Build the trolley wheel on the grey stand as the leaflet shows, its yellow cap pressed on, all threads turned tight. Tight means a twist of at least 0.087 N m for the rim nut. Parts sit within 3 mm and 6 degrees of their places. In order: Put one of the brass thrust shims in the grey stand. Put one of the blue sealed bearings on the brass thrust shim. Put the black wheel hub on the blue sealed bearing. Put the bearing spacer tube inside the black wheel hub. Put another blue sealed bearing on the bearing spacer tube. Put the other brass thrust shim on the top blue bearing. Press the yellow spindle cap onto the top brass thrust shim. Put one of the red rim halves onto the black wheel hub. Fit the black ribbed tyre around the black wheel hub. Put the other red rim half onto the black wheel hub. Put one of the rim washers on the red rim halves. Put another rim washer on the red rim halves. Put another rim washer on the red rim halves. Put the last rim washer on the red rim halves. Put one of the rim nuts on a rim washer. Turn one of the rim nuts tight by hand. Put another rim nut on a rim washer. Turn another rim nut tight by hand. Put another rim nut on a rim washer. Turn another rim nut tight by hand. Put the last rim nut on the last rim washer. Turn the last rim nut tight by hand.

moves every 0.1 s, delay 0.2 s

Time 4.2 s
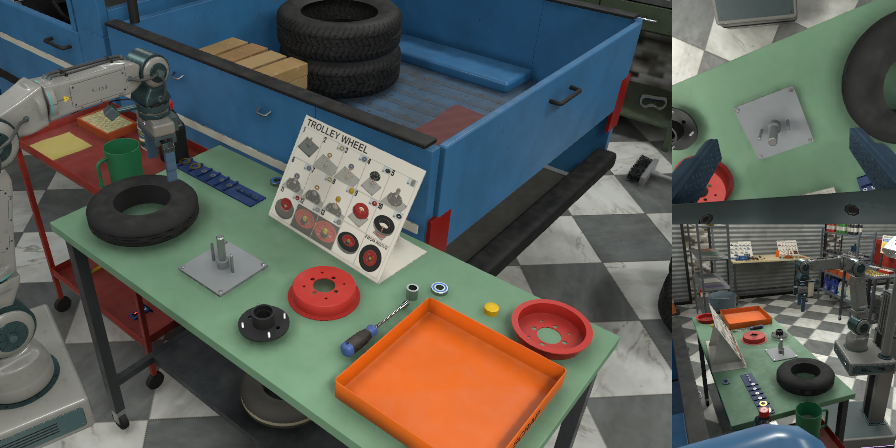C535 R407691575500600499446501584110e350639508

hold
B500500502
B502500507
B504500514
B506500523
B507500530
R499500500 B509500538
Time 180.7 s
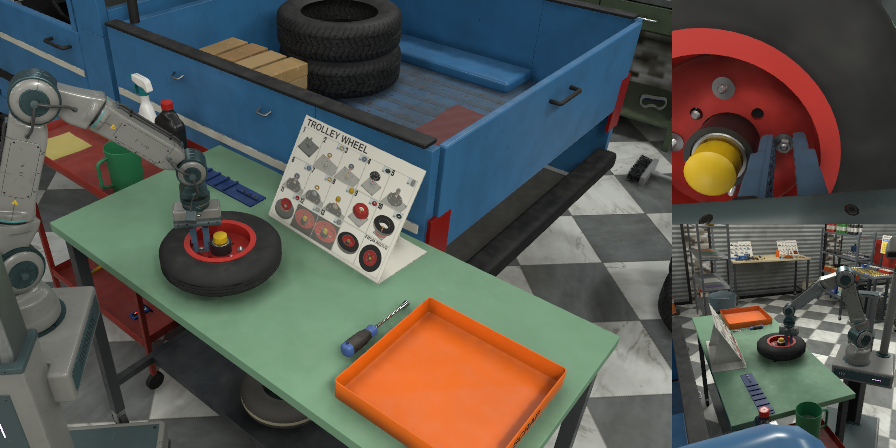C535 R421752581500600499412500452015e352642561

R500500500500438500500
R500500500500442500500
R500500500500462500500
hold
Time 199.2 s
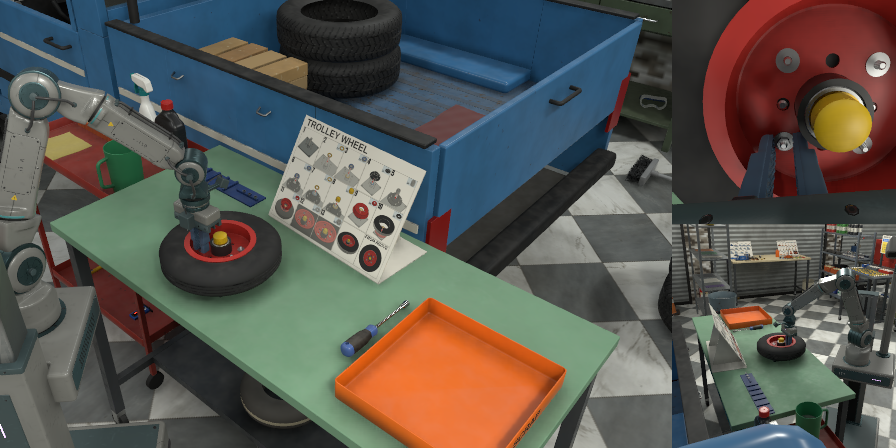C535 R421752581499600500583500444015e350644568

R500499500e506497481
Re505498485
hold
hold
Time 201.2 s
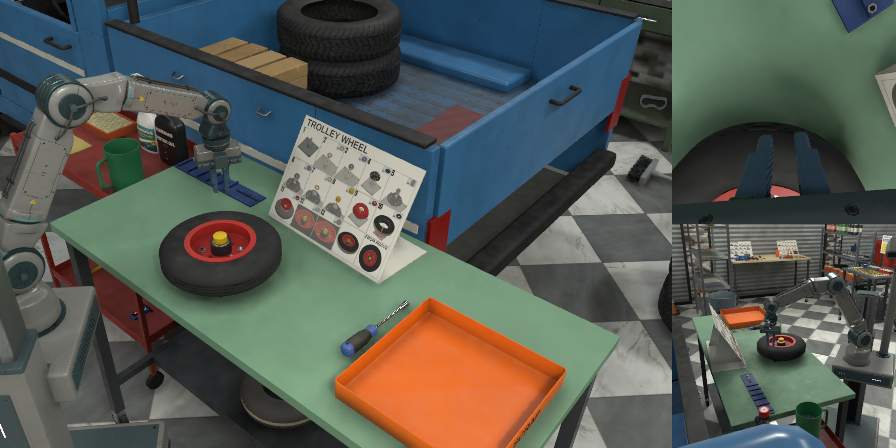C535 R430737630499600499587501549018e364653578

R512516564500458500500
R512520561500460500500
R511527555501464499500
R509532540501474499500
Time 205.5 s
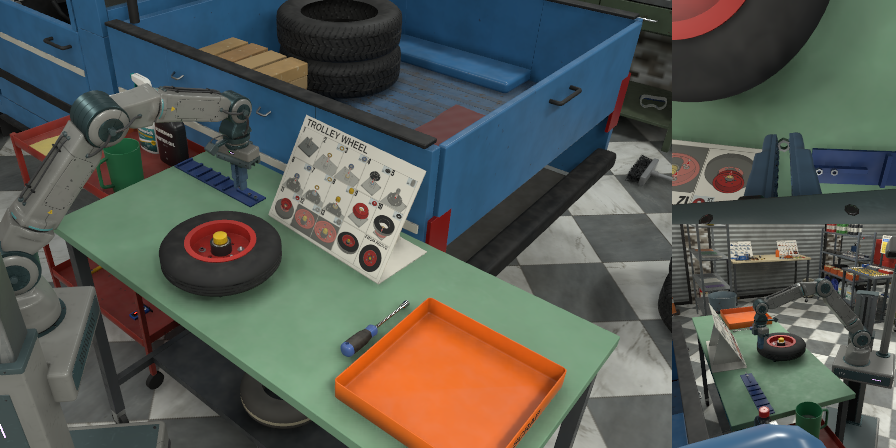C535 R441737624500600501406500535009e378656566

R504494455499458500500e496490468
R504494455499458500500e496491469
R503494455499458500500e494492470
R503495455500458500500
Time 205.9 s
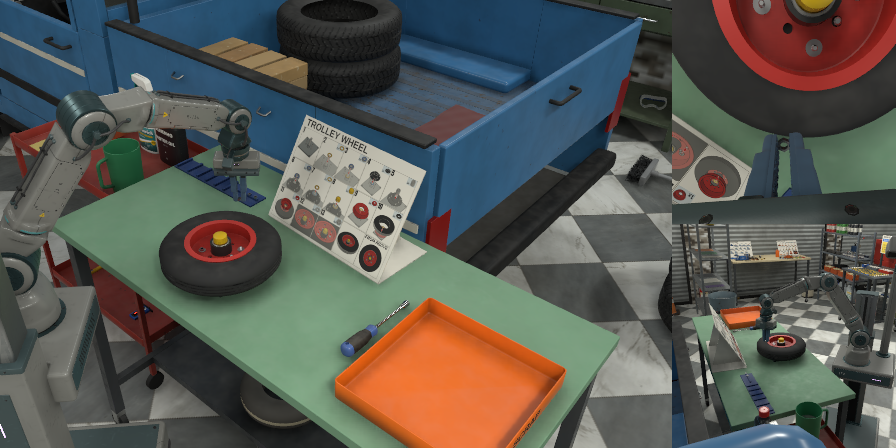C535 R443735608500600500401500484009e376652553

R503499457500460500500
R504506460500464500500
R503517470499472500500
R502526480499481500500
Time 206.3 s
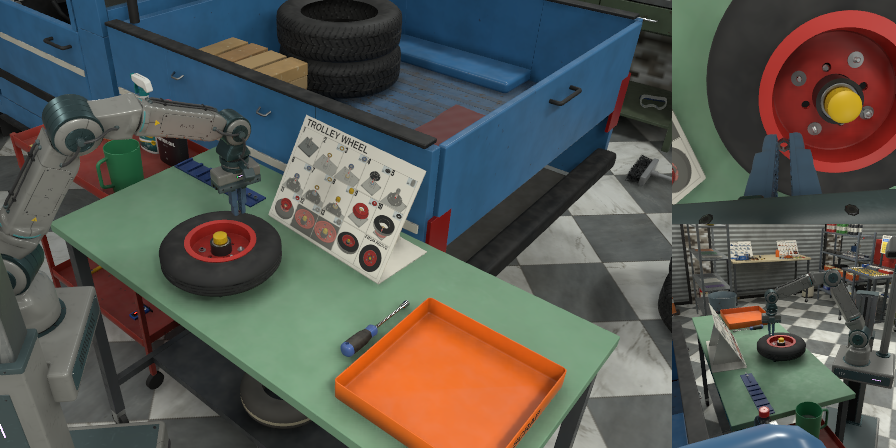C535 R444734588499600500429499429009e374650543

R501525490499489500500
R500517496
R500508499
hold
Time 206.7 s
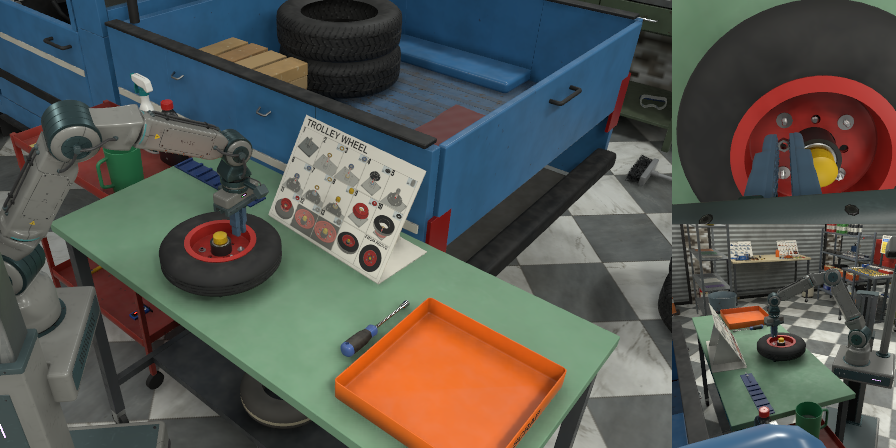C535 R445743582499600499444498417009e376651540

hold
hold
hold
R500506500
R500512500501500500500
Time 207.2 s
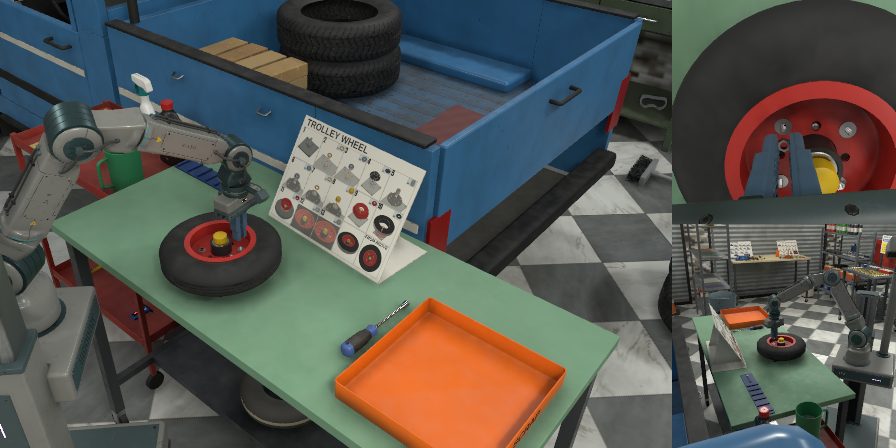C535 R445744582499600499444498417009e377651540

R500515500
R500513500
R500510500
R500508500
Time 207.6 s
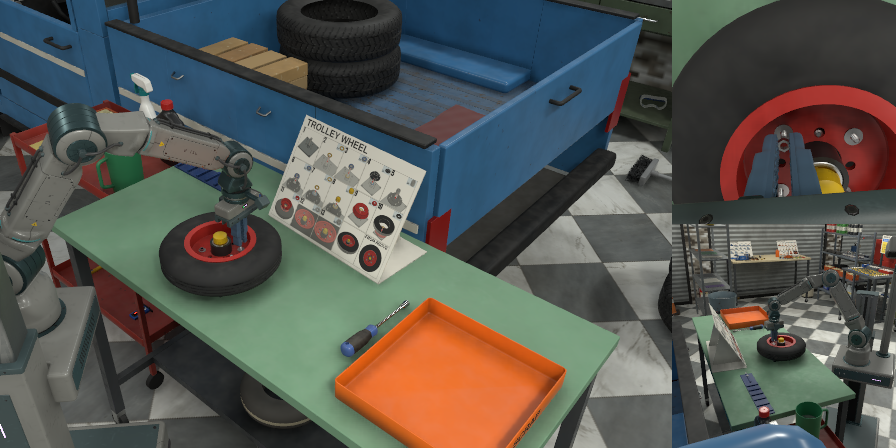C535 R445750583499600500444499417009e378652540

R500506499
R500505500
hold
R500501499
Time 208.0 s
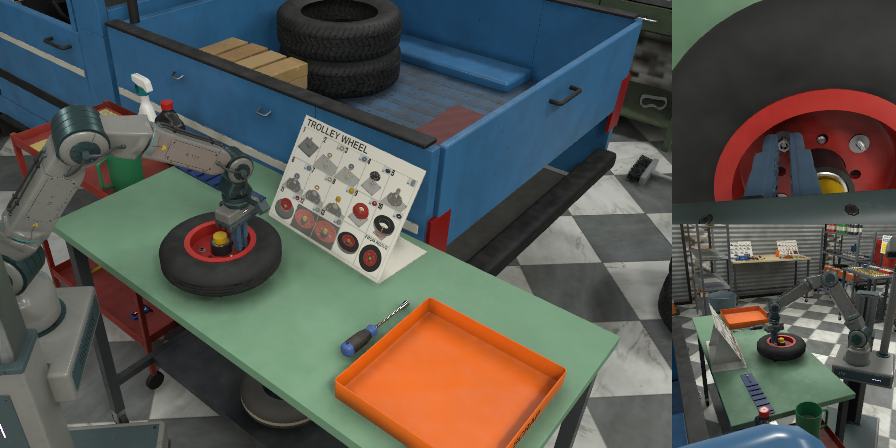C535 R445752583499600500444499417009e380653540

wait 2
R500501499500523500500
R500501499499547499500
R500501499499560499500
R500501499500560500500e495497512
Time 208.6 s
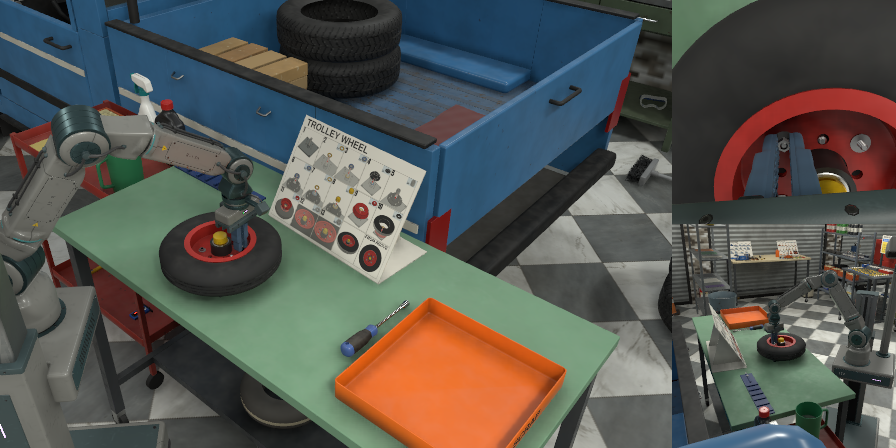C535 R445752583499600500429499430009e378652543

R500501499500560500500
R500501499500560500500
R500501499500561500500
R500501499500561500500
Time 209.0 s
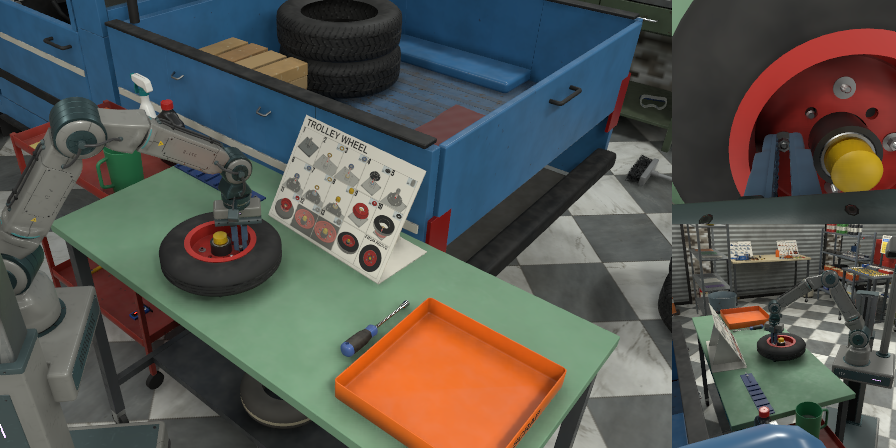C535 R445752583500600500400500506009e376651548

R500501499500560500500e497500511
R500501499500560500500
R500501499500560501500
R500501499500560501500
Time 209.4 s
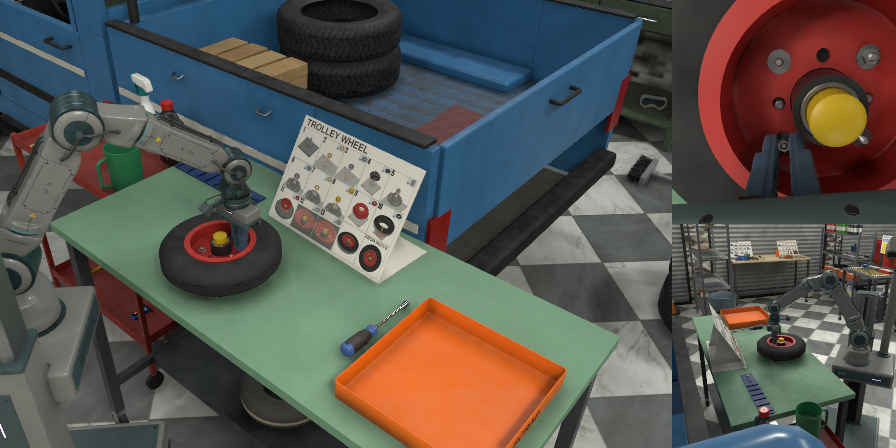C535 R445752583500600500438500579009e374651553

R500501499500560500500
R500501499499560500500
R500501499499560500500
R500501499500560500500e497500510
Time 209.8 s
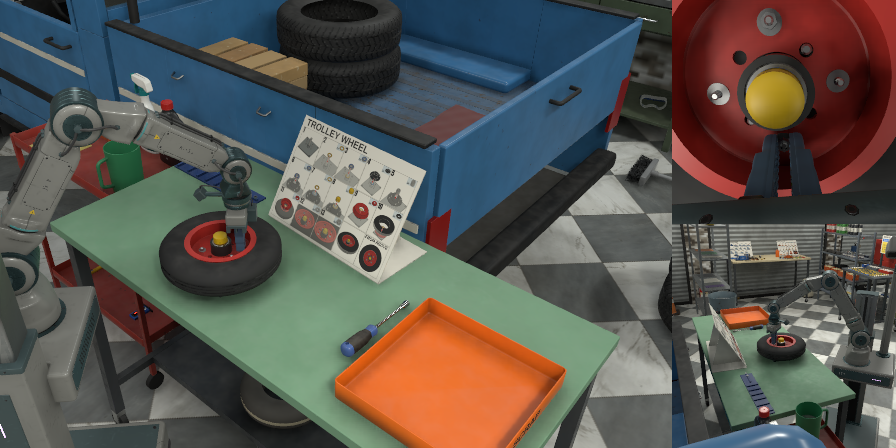C535 R445752582500600499518501598009e372651559

R500501499500560500500
R500501499500560500500
R500501499500560500500
R500501499500560500500
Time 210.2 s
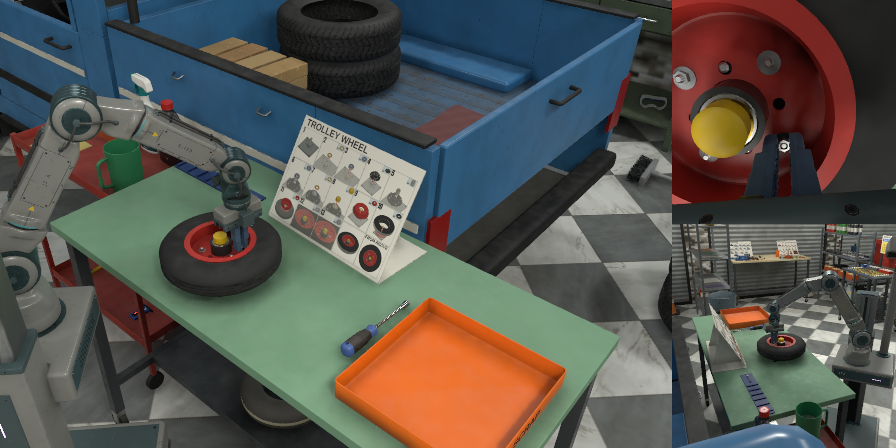C535 R445752582499600499586501552009e371651563

R500501499500560500500
R500501499499560500500e496502511
R500501499499560500500
R500501499500556500500
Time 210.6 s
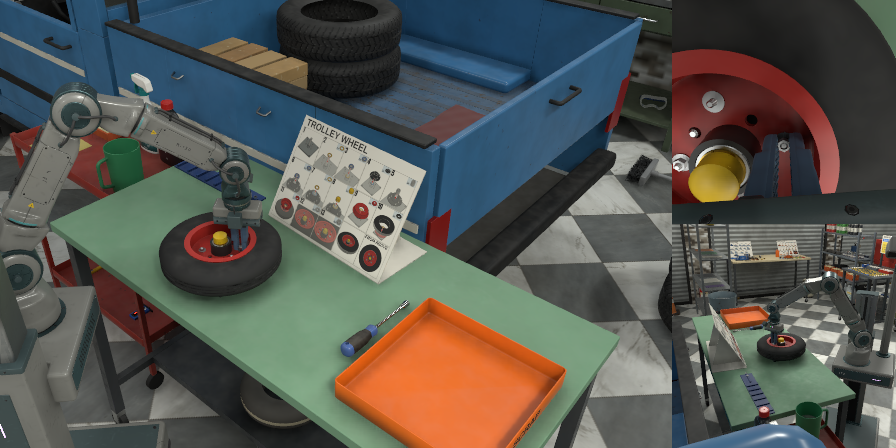C535 R445752582499600500596501471009e369652569

R500501499500537500500
R500501499499515500510
R500500499499503500506
R500500500500496500500
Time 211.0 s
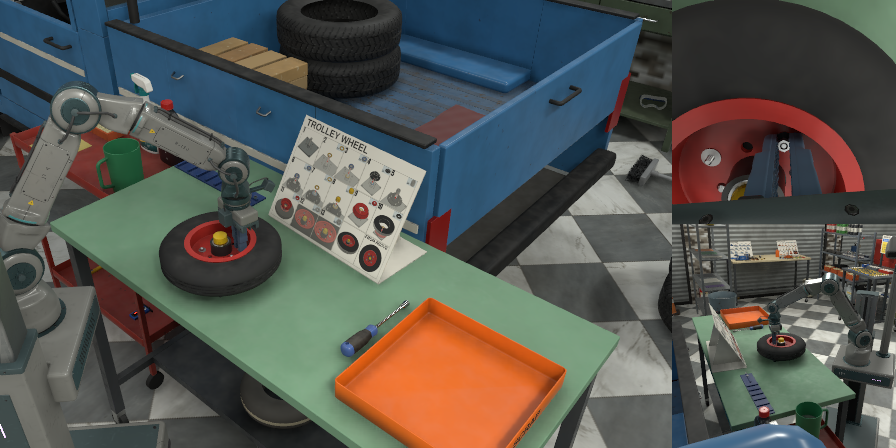C535 R445752582499600500559500419012e368652572

R500500501500475500500
R500500500500453500500
R500500500500441500500
R500500500501438500500
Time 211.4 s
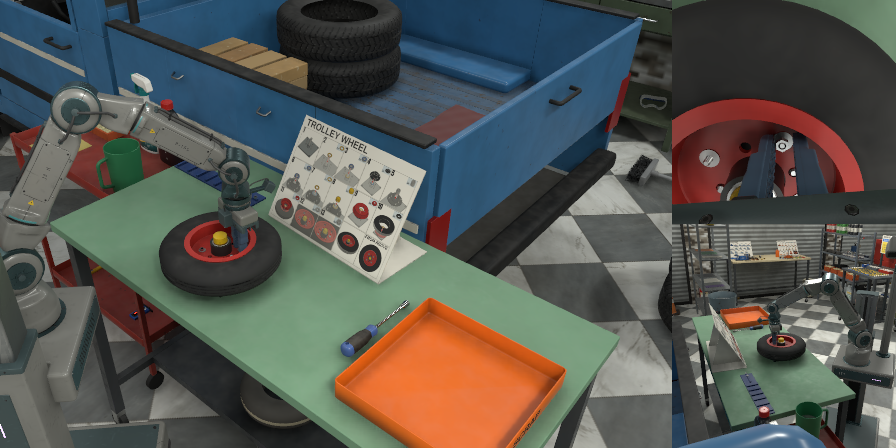C535 R445752582499600499575500433015e368652570

R500500500501438500500
R500500500500438500500e505498483
R500500500500438500500
R500500500500438500500
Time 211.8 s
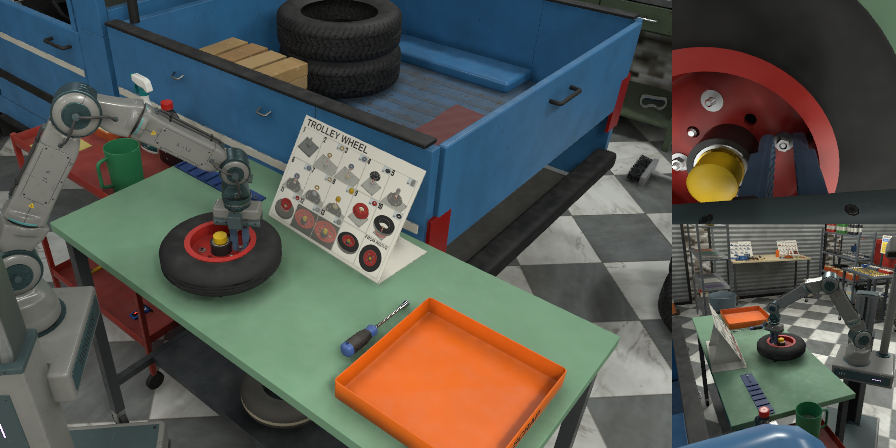C535 R445752582499600500599501513015e370651564

R500500500500438500500
R500500500500438500500
R500500500500438500500
R500500500500438500500
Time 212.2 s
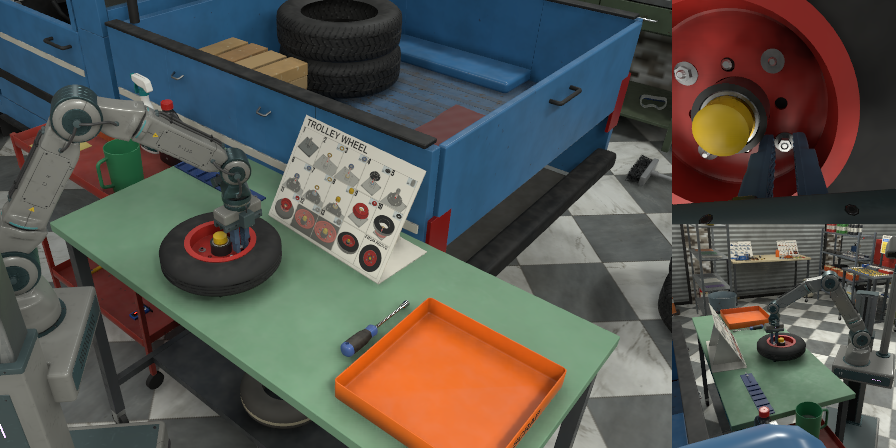C535 R445752582500600499553501585015e372651559

R500500500500438500500e506500485
R500500500500438500500
R500500500500438500500
R499500501500438500500
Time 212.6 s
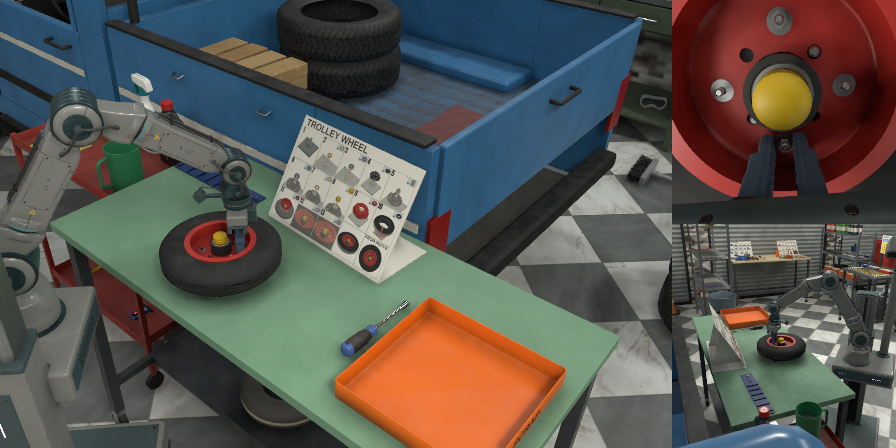C535 R445752582500600499469501595015e374651554

R499500501500438500500
R500500500500438500500
R500500500500438500500e507503484
R500500500500438500500
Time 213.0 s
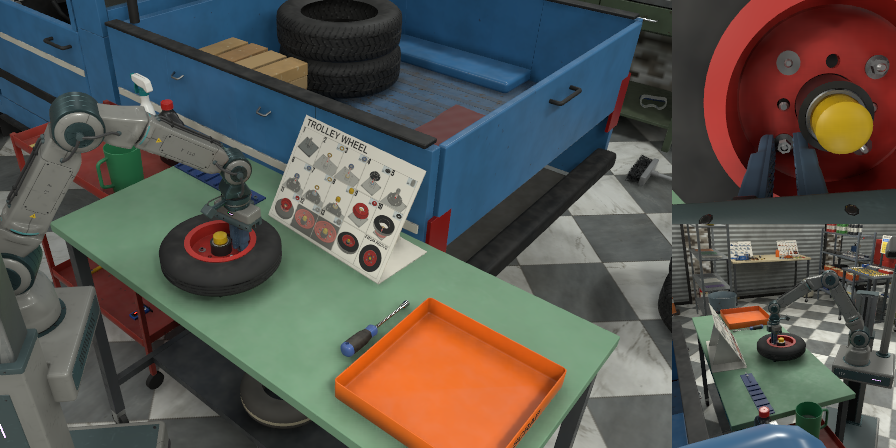C535 R445752582500600500407500538015e376651549

R500500499500438500500
R499500500500438500500
R499500500500438500500
R500500500500442500500
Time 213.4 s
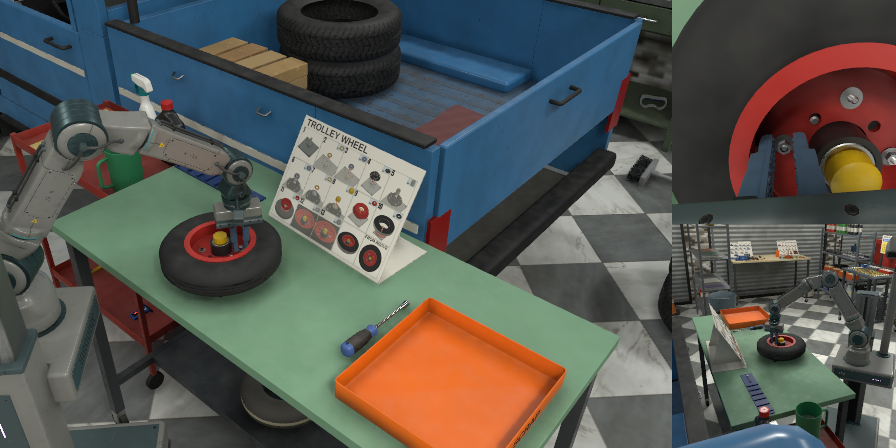C535 R445753582500600500412499453015e378652543

R500500500500463500500
R500500500500485500500
hold
R500500500
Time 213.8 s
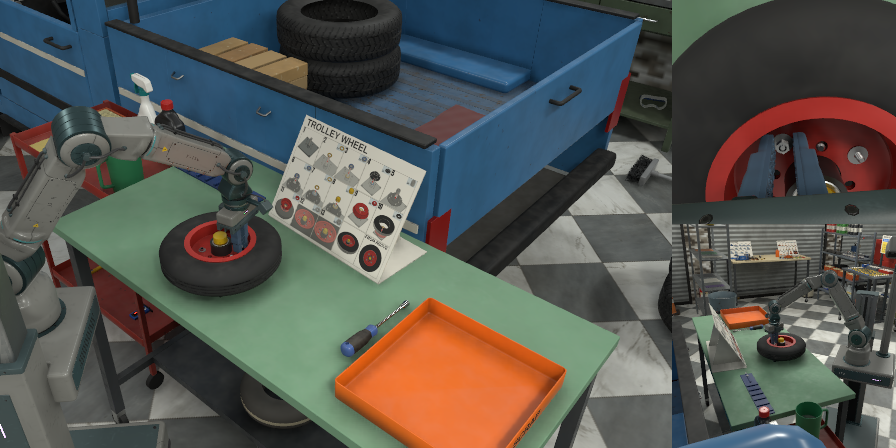C535 R445752582499600499459499409015e380653539

R500500500500500500485
Re501501497
hold
hold
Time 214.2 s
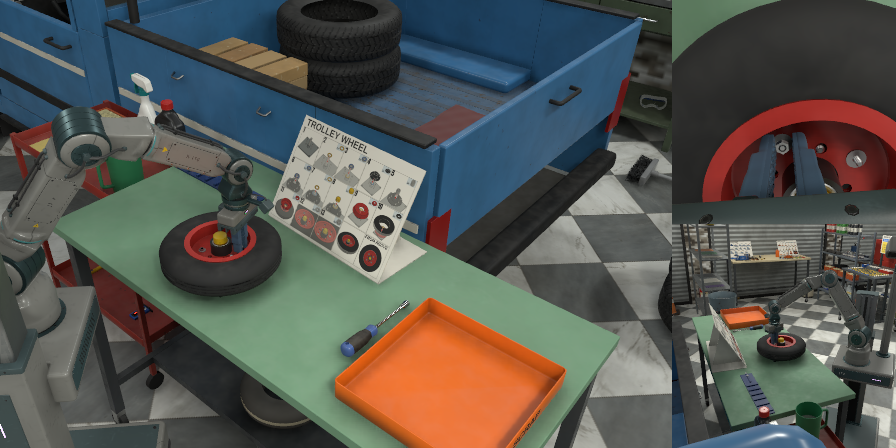C535 R445753582500600499460499409009e380654539

R499500499500505500500
R499500500500525500500
R499500500500547500500
R499500500500559500500
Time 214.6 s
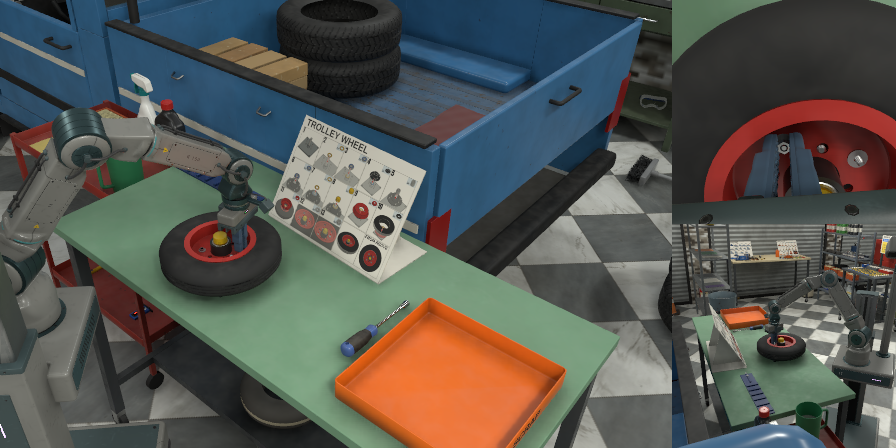C535 R445753582500600500455500411009e380653540

R500500500499562500500
R500500500499562501500
R500500500500562500500e496498512
R500500500500562500500
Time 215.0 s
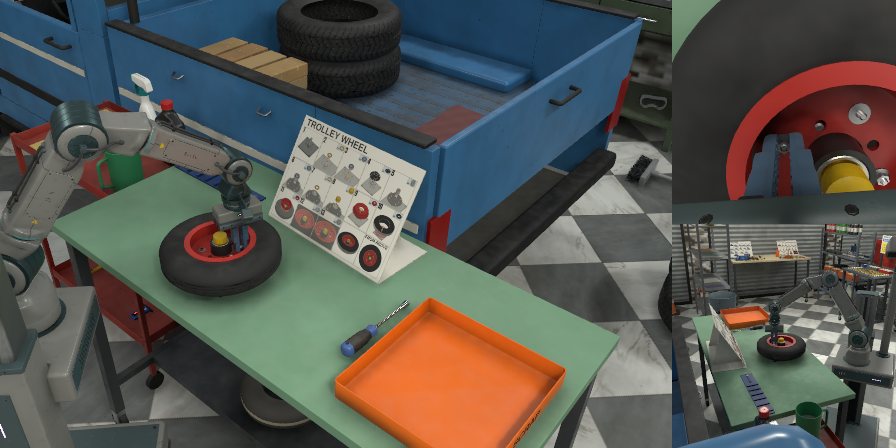C535 R445753582500600499402499483009e377652546

R500500500500562500500
R500500500500562500500
R500500500500562500500
R501500500500562500500
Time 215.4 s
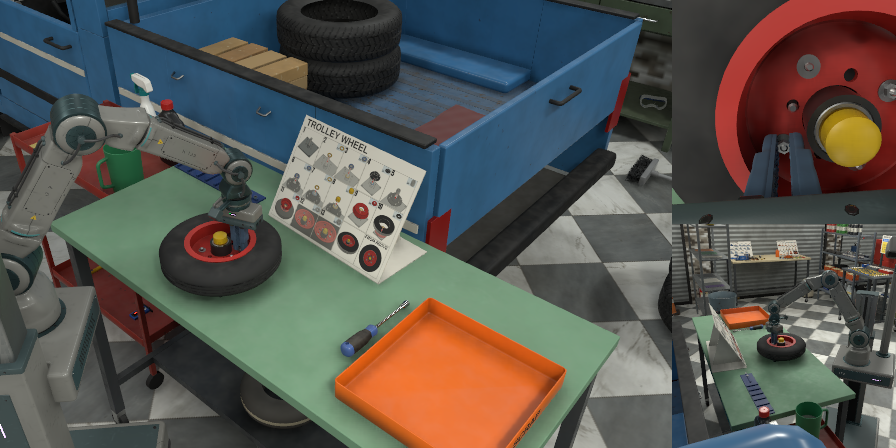C535 R445753582499600499417500555009e375651551

R501500500500562500500e496500511
R501500500500562500500
R501500500500562500500
R501500499499562500500
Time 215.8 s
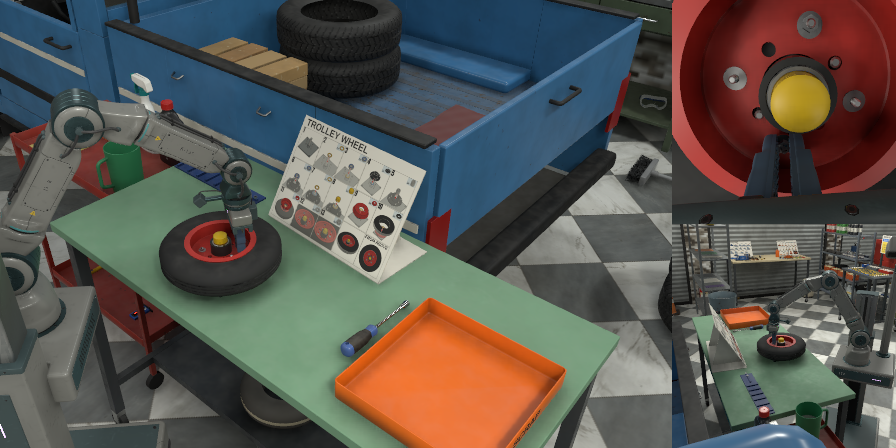C535 R445753582499600499489500599009e373651557

R501500499499562500500
R500500499499562499500e496500511
R500500499500562499500
R500500499500562500500
